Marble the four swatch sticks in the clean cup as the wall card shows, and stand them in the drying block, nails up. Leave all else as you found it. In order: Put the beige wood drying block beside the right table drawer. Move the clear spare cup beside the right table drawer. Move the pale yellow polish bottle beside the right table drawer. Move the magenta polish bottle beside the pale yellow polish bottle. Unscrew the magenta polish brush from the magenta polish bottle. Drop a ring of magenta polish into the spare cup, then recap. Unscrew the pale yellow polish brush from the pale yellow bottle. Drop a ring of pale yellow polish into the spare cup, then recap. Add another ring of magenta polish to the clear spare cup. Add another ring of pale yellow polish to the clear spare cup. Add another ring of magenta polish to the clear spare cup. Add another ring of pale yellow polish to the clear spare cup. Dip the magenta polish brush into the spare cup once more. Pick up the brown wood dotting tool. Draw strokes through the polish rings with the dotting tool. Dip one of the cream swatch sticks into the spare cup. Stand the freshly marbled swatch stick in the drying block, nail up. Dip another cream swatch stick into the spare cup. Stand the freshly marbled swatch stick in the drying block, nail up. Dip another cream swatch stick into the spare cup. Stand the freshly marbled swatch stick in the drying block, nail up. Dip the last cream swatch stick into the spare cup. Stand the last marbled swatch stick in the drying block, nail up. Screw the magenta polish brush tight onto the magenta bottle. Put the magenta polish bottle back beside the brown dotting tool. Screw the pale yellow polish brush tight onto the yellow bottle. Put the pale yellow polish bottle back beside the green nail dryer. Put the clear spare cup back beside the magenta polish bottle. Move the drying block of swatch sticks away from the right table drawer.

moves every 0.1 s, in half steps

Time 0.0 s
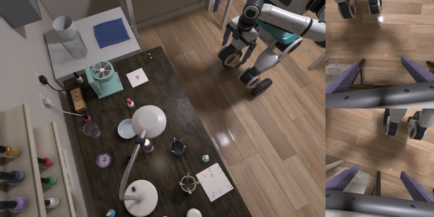C566 R556705502500600500555500416128e552650576 L581707414500600500555500416128e650649388

hold
R500496500 L500496500
R500484500e500484500 L500484500e500484500
R500468500e500468500 L500468500e500468500
R500456500e500458500 L500456500e500458500
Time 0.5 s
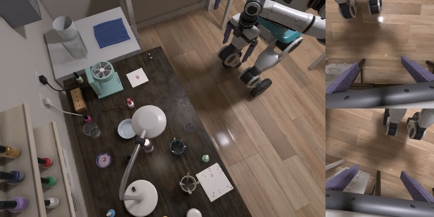C566 R556700502500600500555500416128e552647576 L581702414500600500555500416128e650646389

R500448500e500454498 L500448500e500454502
R500450500e500454498 L500448500e500454502
R500458500e500458500 L500456500e500458500
R500460500e500458500 L500460500e500460500
R500458500e500458500 L500460500e500458500
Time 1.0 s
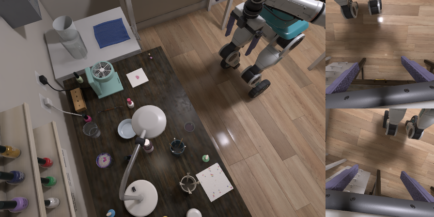C566 R555688502500600500555500416128e552635576 L581690414500600500555500416128e650634389

R500460500e500458500 L500460500e500458500
R500460500e500460500 L500460500e500458500
R500462500e500462500 L500464500e500462500
R500472500e498466502 L500472500e500466498
R500488500e498478502 L500486500e500480498
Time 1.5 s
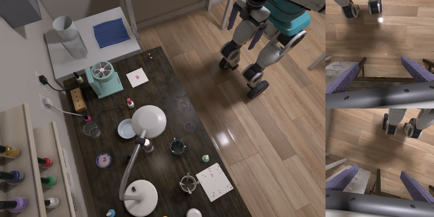C566 R556678502500600500555500416128e552624576 L581679414500600500555500416128e650623389

R500498500
R500500500
hold
hold
R496502497498516500500 L501502496500484502500
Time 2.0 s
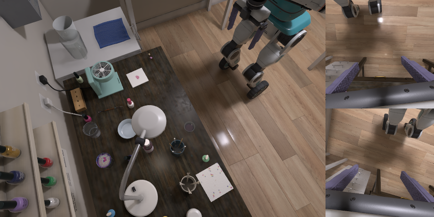C566 R556678502500600500555500416128e552623576 L581680414500600500555500416128e650622388

R489506493494534501500 L503506492501466506500
R480512488492558503500 L506512485501442508500
R474518485490576503500 L507516479502424512500
R470520484486588504500e504502512 L509518475502412514500
R470520484484592502500e506498511 L509518475504408514500
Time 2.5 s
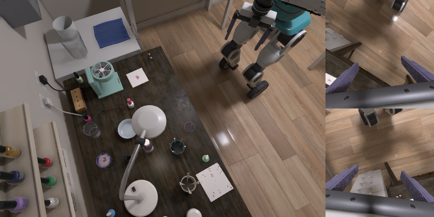C566 R549682498495600492491492401128e552624578 L582684409490599498594509468128e658623384

R468518484484592500500 L509516475506408513500e538498485
R467520482484592500500 L509518475508408515500e541496487
R469520482482592498500 L509518475510408517500
R469520482479592497500 L511518474512408517500
R468520484477592495500 L511518474516408518500
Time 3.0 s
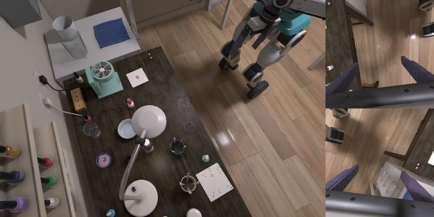C566 R541687494487598484424480438128e552626579 L585688403480598494587521544128e668624380

R468518484475590493500 L509518475516410518500
R469518482475590491500e501504506 L509518475518410518500
R469520482472590489500 L509518475521410520500
R469518482470588488500 L511518474523412521500e541510491
R470518484470586488500 L511516474525414521500
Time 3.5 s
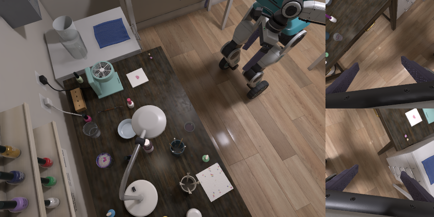C566 R533693489478594475404483521128e552628581 L587693396469594490520517597128e679627377

R472516487472578487500 L507512479523422519500
R476516489476566489500 L508514481518434518500
R483510492483548492500 L506510485514452512500
R489506493489530495500 L505506491509470507500
R494502497494514499500 L501502496504486503500
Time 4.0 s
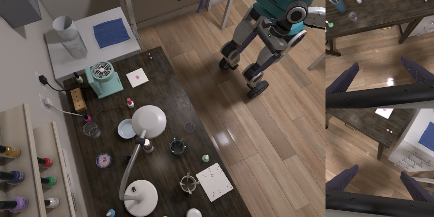C566 R527696486472591471429500570128e551631581 L589696391462591486464500593128e685631376

hold
hold
hold
B500500497
B500500488
B500500475
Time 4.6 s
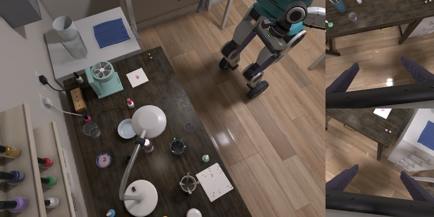C566 R527696488471591471430500571128e552631582 L588696392462591486465500594128e684631375

R500500502 L498500502 B500500461
L496500502 B500500450
R500500502 B500500441
R500500502 B500500433
B500500428
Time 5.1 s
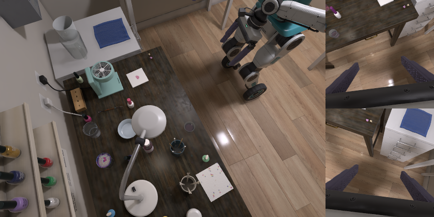C566 R525696516466591477445500584128e569631603 L566696410460591494485500599128e657631375

B500500425
B500500425
R500500500 B500500428
B500500433
B500500440
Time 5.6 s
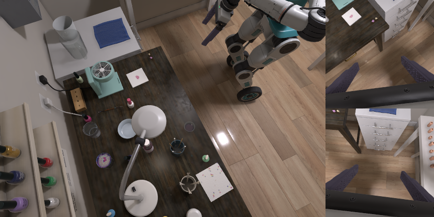C566 R532696554461591487470501595128e599631626 L543696441460592505512500599128e620631382

B500500450
B500500461
R500500498 B500500473
B500500486
R498500496 L501500496 B504500496
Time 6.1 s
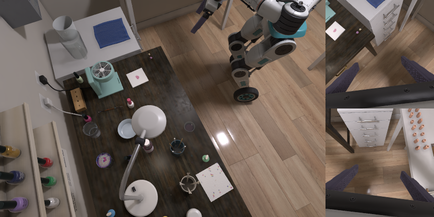C566 R540696571460591492483501599128e615631634 L535696458461592510525500597128e604631389

B514500501
B527500501
B540500501
B550500500
B557500500
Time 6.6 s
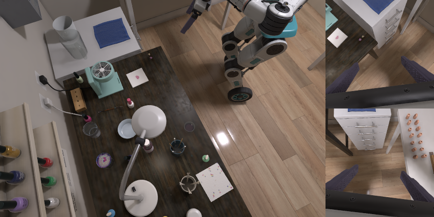C566 R523696571459591493483500599128e598631634 L519696458461591510525500597128e588631389

B561500500
B563500501
B561500501
B555500501
B546500500
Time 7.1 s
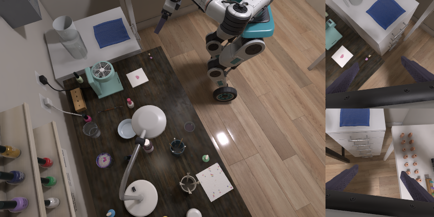C566 R489696572460591493483500598128e564631635 L486696459461592510525500597128e556631390

B536500500
B524500500
B511500501
B502500503
B499500509
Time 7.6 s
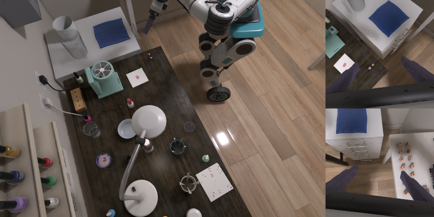C566 R478696572460591492482500598128e553631635 L475696458461592510524500597128e545631391

B499500517
L498500500 B500500526
L500500498 B501500534
L502500498500498500500 B501500541
R500500498 B500500547
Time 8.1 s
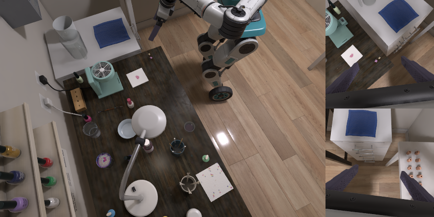C566 R473696561461591489474500596128e540631629 L480696447460591506515500599128e558631385

B500500553
B500500559
B500500565
R500500498 L500500498 B500500570
B500500574
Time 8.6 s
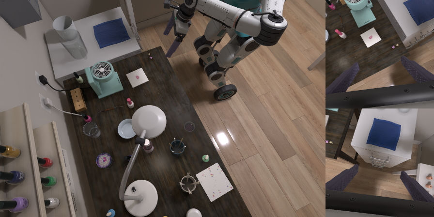C566 R465696526465591479451500587128e514631611 L500696418460591496490500599128e589631377

B500500577
B500500579
B500500581
B500500583
B500500583
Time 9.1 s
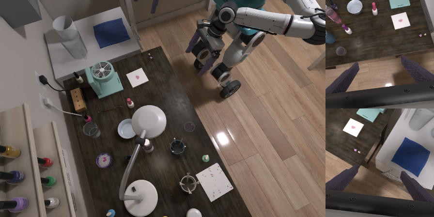C566 R467696484472591470427500568128e489631579 L533696391463591484461500592128e630631379

B500500582
B500500581
B500500579
B500500576
B500500573
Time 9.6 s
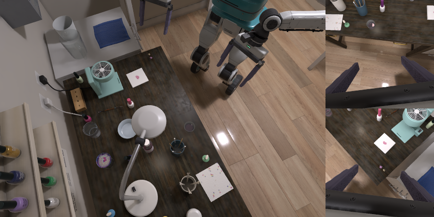C566 R482696443483591463410500543128e474631541 L572696375469591474435500576128e668631392

B500500569
B500500564
B500500558
B500500552
B500500546
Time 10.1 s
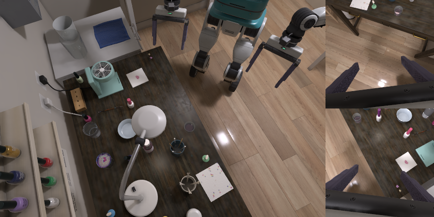C566 R500696419491591460403500522128e470631509 L603696371476591468420500560128e694631410

R498500500 L498500500 B500500539
B500500531
R498500502500500500500 B500500524
B500500516
R498500502 L498500500 B500500508
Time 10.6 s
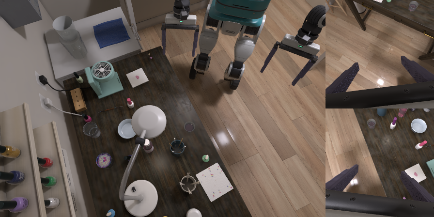C566 R512696406496591459401500510128e471631495 L620696372480591465413500549128e705631421

B503500502
B512500500
R500500498 B524500500
B536500500
B546500501
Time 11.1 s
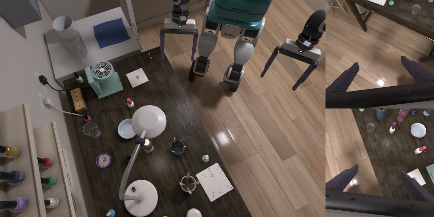C566 R510696399496591459400500509128e469631486 L619696365480591464413500549128e702631412

B554500501
B560500501
B564500501
B565500501
B564500500
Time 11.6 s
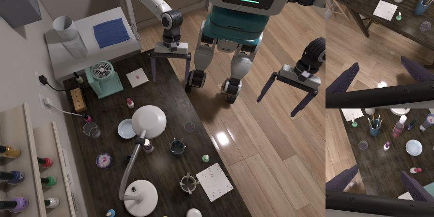C566 R500696365497591459400500509128e459631454 L609696332481591465412500548128e693631381

B561500500
B555500501
B548500501
B539500500
B528500500
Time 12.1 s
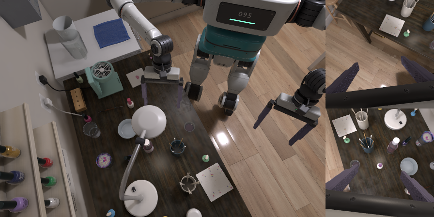C566 R492696338497591460400500509128e450631426 L601696304481592465412500548128e684631354

B517500500
hold
hold
hold
hold
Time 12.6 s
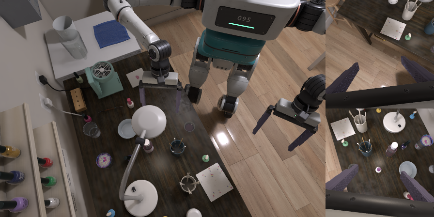C566 R491696334497591459400500509128e449631422 L599696300481592465412500548128e683631350

hold
R506496511500490500500
R512488527500476500500
R518480546500456500500
R522474562500440500500
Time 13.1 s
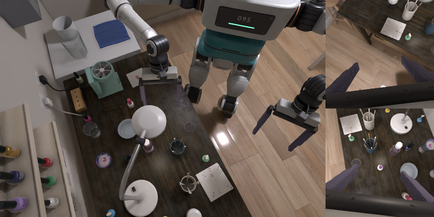C566 R493694339504591459400500491128e447632428 L599696300480591465412500548128e683631350

R528468573500432500500
R530468579500430500500
R527472569502438500500
R519478556502448500500
R513486539502464500500
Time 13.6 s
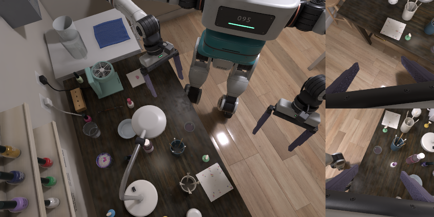C566 R500686358525591468422500437128e445637443 L599696300480591465412500548128e683631350

R509490525502478500500
R506496513502488500500
hold
hold
hold
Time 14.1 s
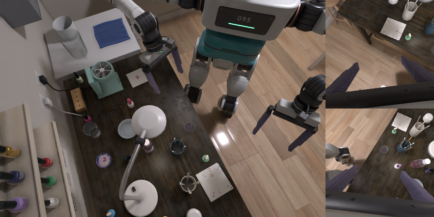C566 R501685361529591472430500429128e444637444 L599696300481591465412500548128e683631350

hold
B508500500
B524500500
B540500500
B550500500
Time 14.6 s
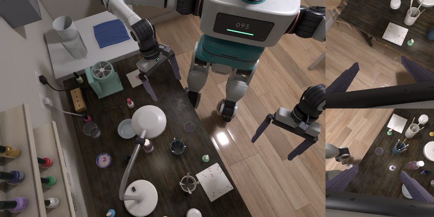C566 R498685350529591471429500429128e442637436 L596696289480591464412500548128e680631341

B553500501
B550500501
B541500500
B526500500
B510500500
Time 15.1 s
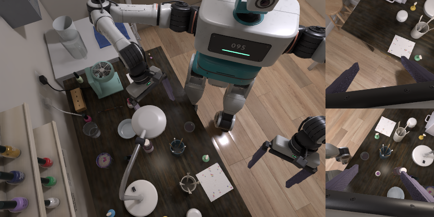C566 R491685329529592472430501429128e435637413 L590697268481592465412500548128e673631318

hold
hold
hold
hold
hold
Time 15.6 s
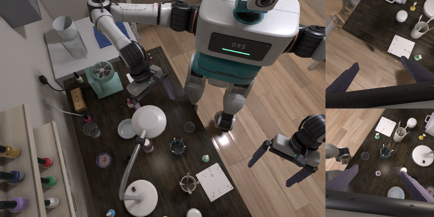C566 R491685330529591472430500429128e435637413 L590696269481591465412500548128e674631319

R498500502500500500460
R487500506502502500460
R469500512504502501460
R443500524506504503460
R420502535507508505464
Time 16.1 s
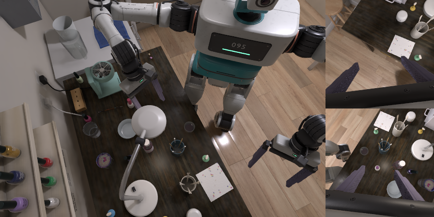C566 R482685333527593474428502431088e435639417 L590696269481591465412500548128e674631319

R399502543509510507500
R385502547513512506500
R379502550513512506500
R379502550511510509500
R380502552511510509500
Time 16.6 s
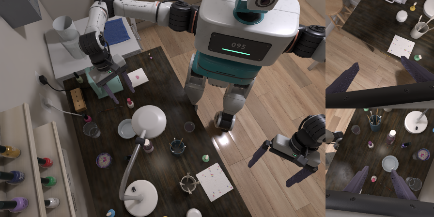C566 R454685345520596480422504438068e436644430 L590696269481591465412500548128e674631319

R379502550511512509500
R377502550511512509500
R379502550511510509500
R379504550511510509500
R379510548511510511500
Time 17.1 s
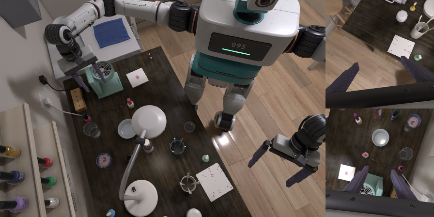C566 R419686360512599488415504448068e437646433 L590696269481591465412500548128e674631319

R381524548511510511500
R385538547509510509500
R391554542509510509500
R398568539509508509500
R406582536507508509500
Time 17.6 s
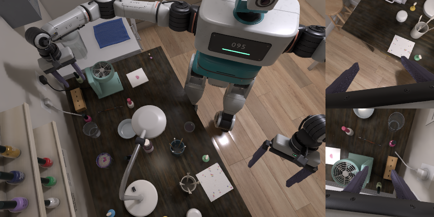C566 R392697371506600496411504455068e436646430 L590696269481591465412500548128e674631319

R412588534505508509500
R419586531505506507500e494496469 Le500500502
R429582525505504507500
R446570517
R469564510503502506500
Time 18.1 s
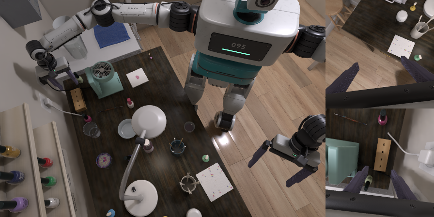C566 R372721380501600500409501460068e434646421 L590696269481591465412500548128e674631319

R486546504501502504500
R496530499
R498514498
hold
R500500500
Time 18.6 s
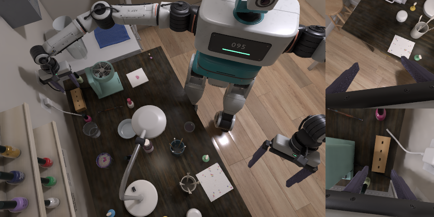C566 R371727380500600500408500460068e434647419 L590696269481591465412500548128e674631318

hold
R500502500
R502514502
R504528503500502500500
R502542504
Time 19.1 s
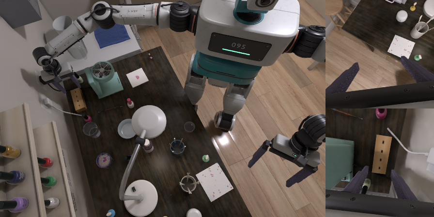C566 R372731380500600500408500461068e434648419 L590696269481591465412500548128e674631318

R502550502
R500552500
R500548500
R500538500
R500526500
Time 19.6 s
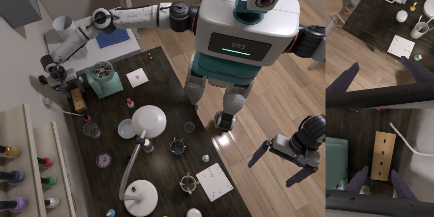C566 R372743381500600500408500461068e434652415 L590696269481591465412500548128e674631318

R500514498
hold
hold
R500498502500500500495
hold
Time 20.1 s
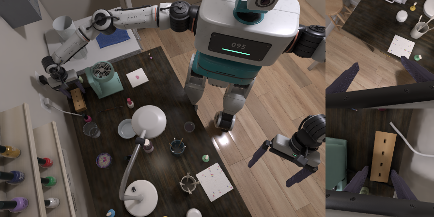C566 R372744380500600500408500461068e434653415 L590696269481591465412500548128e674631318

R500500500
hold
R500500500500500500495
hold
R500500500500500500495
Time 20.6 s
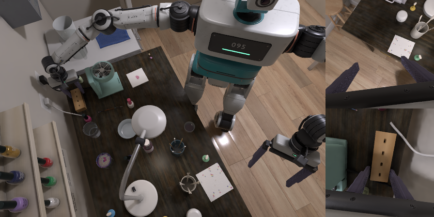C566 R372744380500600500408500461053e434652415 L590696269481591465412500548128e674631318

hold
R500500500500500500495
hold
R500500500500500500495
hold
R500498500
R500490500
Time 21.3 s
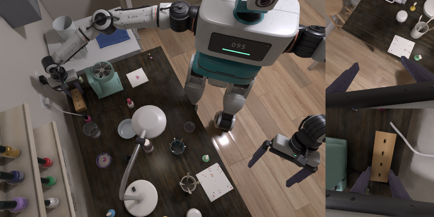C566 R372744380500600500408500461049e434652415 L590696269481591465412500548128e674631318

R500480500
R500464500
R502450498
R507444495
R513442492
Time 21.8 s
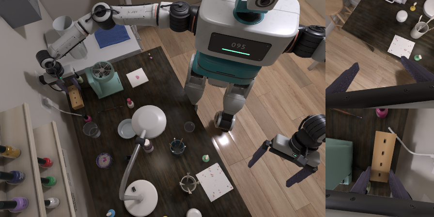C566 R373732380500600500408500461049e434649419 L590696269481591465412500548128e674631318

R524434487
R534428481
R538424479
R540422479
R541424476
